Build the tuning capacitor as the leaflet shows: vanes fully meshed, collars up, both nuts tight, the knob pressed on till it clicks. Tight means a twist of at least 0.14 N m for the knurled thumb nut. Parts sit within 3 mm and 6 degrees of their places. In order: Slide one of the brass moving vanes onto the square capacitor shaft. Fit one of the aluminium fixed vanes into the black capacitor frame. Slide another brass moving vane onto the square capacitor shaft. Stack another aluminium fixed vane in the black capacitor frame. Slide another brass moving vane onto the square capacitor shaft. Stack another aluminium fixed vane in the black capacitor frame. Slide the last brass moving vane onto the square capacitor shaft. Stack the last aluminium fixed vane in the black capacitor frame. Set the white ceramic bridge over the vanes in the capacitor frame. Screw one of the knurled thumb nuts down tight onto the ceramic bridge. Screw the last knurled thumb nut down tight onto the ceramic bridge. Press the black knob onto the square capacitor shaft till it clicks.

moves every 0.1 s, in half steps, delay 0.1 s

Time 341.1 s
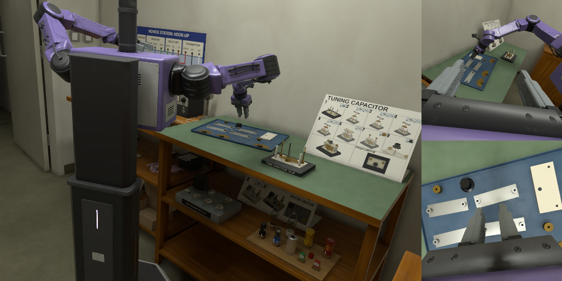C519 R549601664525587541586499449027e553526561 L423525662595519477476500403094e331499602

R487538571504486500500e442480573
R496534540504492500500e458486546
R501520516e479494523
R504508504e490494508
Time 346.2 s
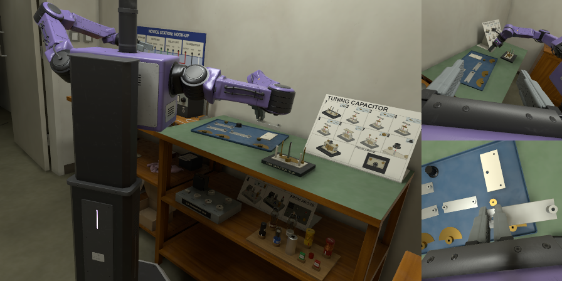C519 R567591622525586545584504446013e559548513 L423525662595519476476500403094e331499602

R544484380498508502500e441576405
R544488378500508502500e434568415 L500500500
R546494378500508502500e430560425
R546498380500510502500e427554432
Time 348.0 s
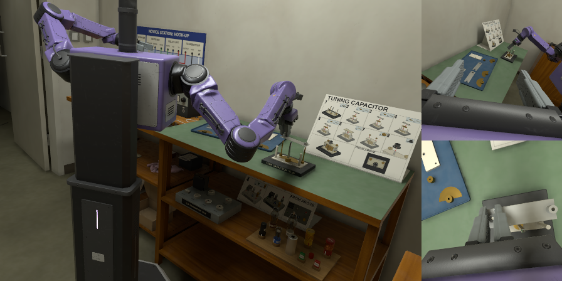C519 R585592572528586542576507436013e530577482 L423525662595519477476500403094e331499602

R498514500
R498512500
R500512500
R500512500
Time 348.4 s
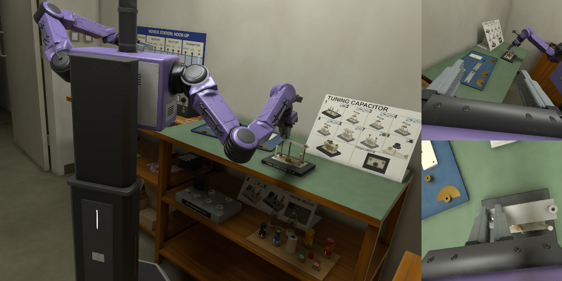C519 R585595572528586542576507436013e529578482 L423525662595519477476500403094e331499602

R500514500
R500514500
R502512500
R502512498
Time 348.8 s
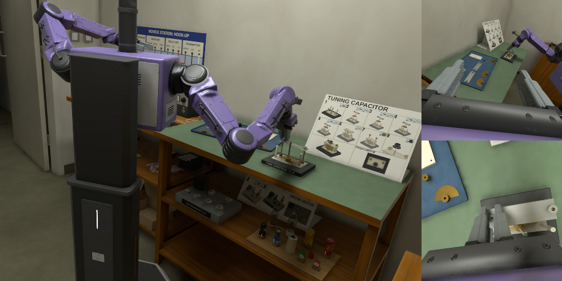C519 R585597572528586542577507436013e528578482 L423525662595519477476500403094e331499602

R502512498
R502514498
R502514498
R502514498
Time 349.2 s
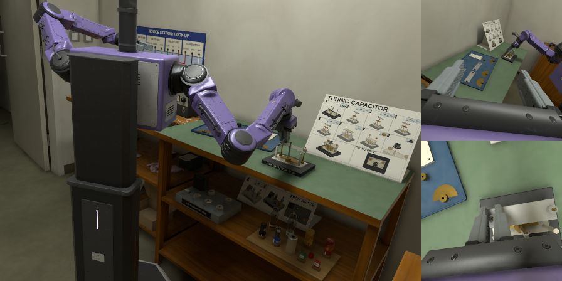C519 R585600572528586543577507436013e527579482 L422525662595519477476500403094e331499602

R500512498
R500508498
R500506500
hold
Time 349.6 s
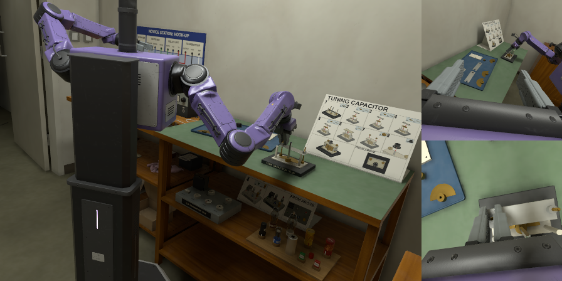C519 R585602572528586543577507436013e526580482 L422525662595519477476500403094e331499602

hold
hold
R500516498498500498500
R500532498496500498500
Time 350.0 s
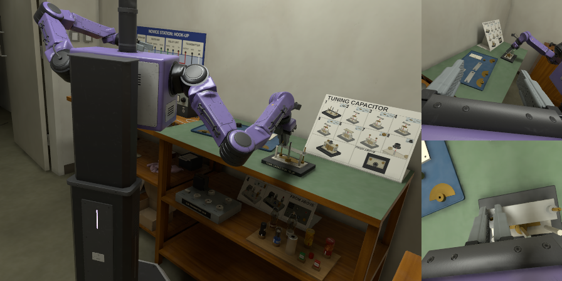C519 R585602572528586542576507436013e526580482 L423525662595519476476500403094e331499602

R500544498496500498500
R500544500496500496500
R500532500496500494500
R500520498494500494510
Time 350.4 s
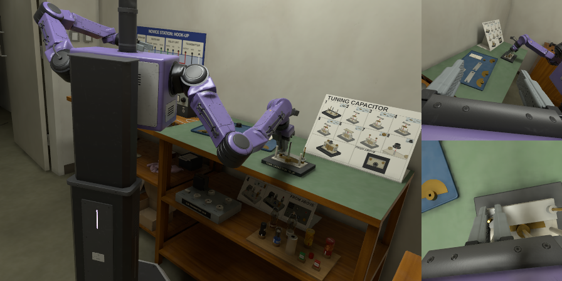C519 R585610572530587540577504436013e524582482 L423525662595519477476500403094e331499602

R500508498496500496508
hold
hold
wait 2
R498478500e510488496
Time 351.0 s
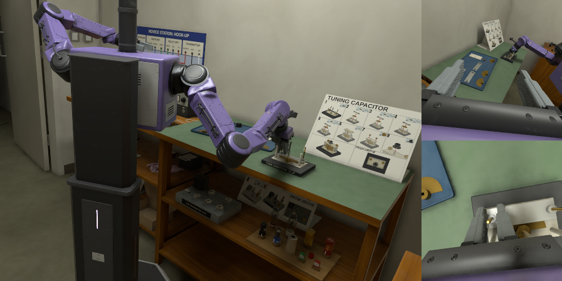C519 R585612572532587538577500436021e524582482 L423525662595519476476500403094e331499602

R498452500e520478495
R500418502
R496398506
R475404525
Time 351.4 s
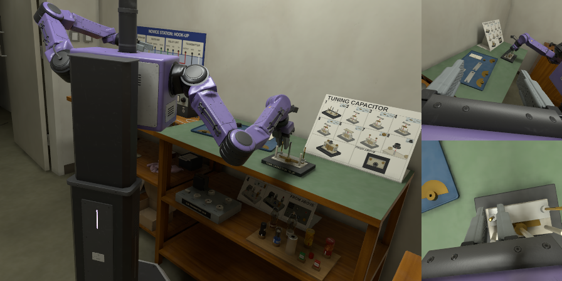C519 R585604572532587538577500436021e527579481 L423525662595519476476500403094e331499602

R450426549498502500500
R431462569496502502500
R420488582
R414508588498500502500e559470551
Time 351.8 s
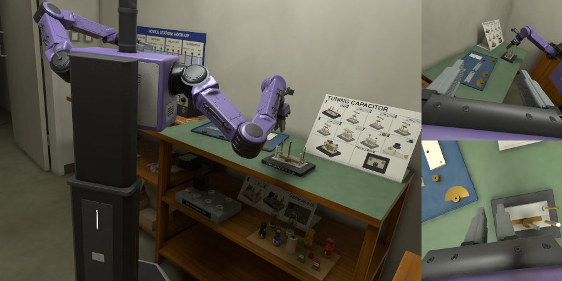C519 R578590579532587537576500435021e536573485 L423525662595519477476500403094e331499602

R412512588498502502500
R412516588
R412516588498502504500
R414518588e567418593
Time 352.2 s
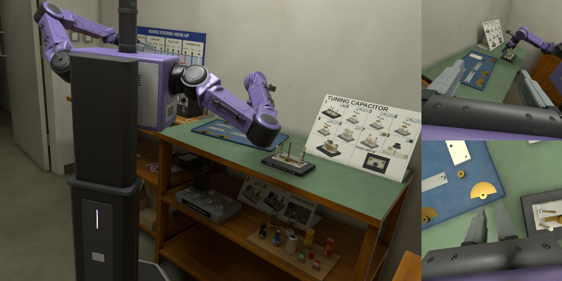C519 R562591596531588535575500434021e548567497 L423525662595519477476500403094e331499602

R416520588498500502516e565382603
R414524586498500502500e552362622
R412526586e533364639
R412526588500502504500
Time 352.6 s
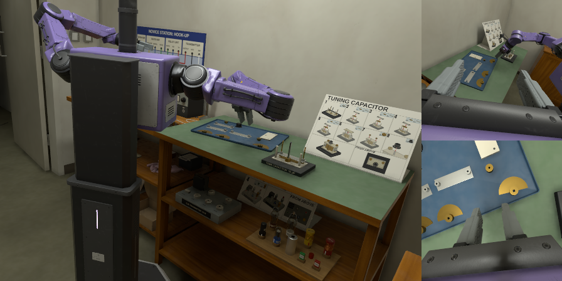C519 R546595612531589533575499434037e560547516 L423525662595519477476500403094e331499602

R412528588498500504500
R418534582498500504500
R427544572e464456624
R450546550500500504500e470482588
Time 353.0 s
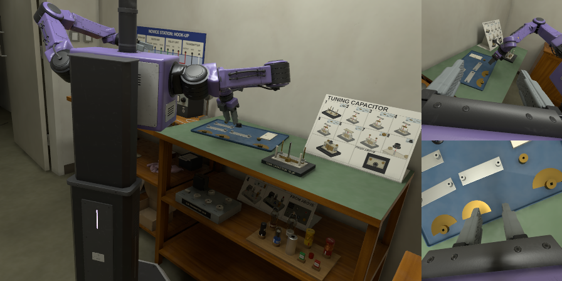C519 R531601628530590531574498433037e559527544 L423525662595519477476500403094e331499602

R473542527
R491526510
R498512502
hold
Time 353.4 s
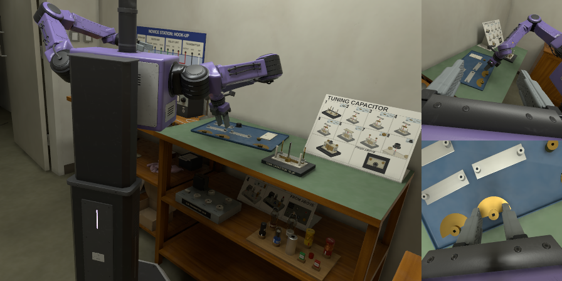C519 R524608635529591531574499432037e555525557 L422525662595519477476500403094e331499602

hold
hold
R500518500
R500536500
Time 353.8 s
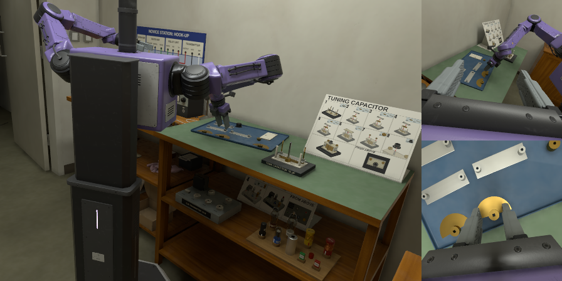C519 R524609635529591531574500433037e555525557 L423525662595519476476500403094e331499602

R500552500500500502500
R500552502e493512520
R500540500e493500516
R500524500e494494510
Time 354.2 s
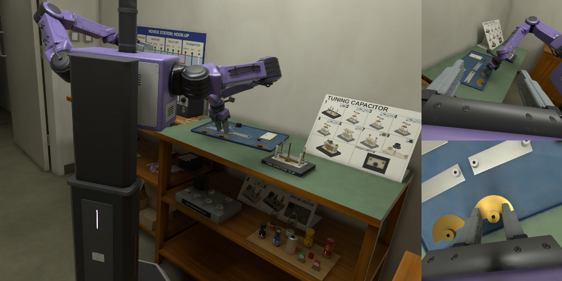C519 R524617635528591531574500433037e554528559 L423525662595519477476500403094e331499602

R500510500e496496506
hold
hold
R500500498500498500463
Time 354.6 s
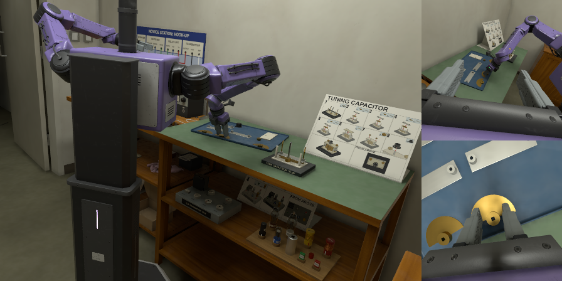C519 R524620635528591531574501433037e553527561 L422525662595519477476500403094e331499602

hold
hold
R500500500
hold
hold
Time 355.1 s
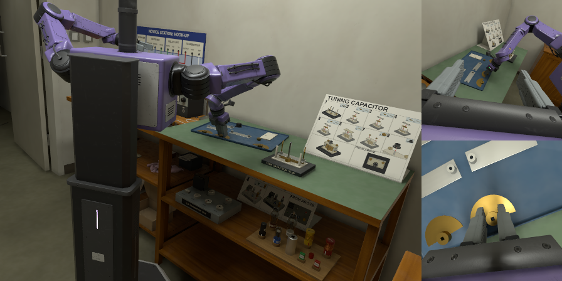C519 R524620635528591532575501433023e553527561 L423525662595519476476500403094e331499602

R502478498
R506454492
R523430473500502500500
R542422452
R559426431500504500500e540530372
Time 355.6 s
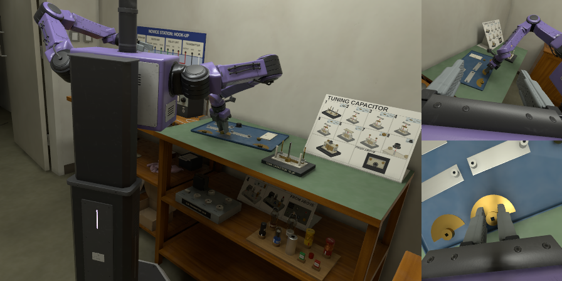C519 R525613633528591532574501433023e555525556 L423525662595519476476500403094e331499602

R570438418e535568354
R578450412500504498500
R578456410500504498500
R578460408e477618361
